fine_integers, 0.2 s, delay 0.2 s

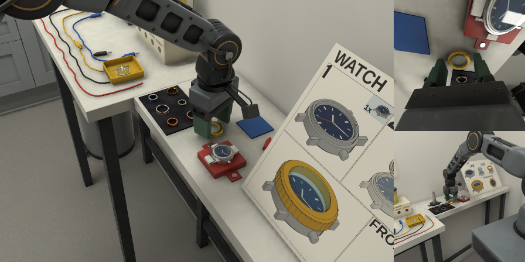R 627 82 23, 0 0 -100, -85 -53 0, 56. Camera 386 -520 578, 24 70 -67, 95 -32 1
62691,8232,2293,-27442,15252,85,5617

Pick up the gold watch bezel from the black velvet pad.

62772,8189,1571,-27434,15248,56,1617
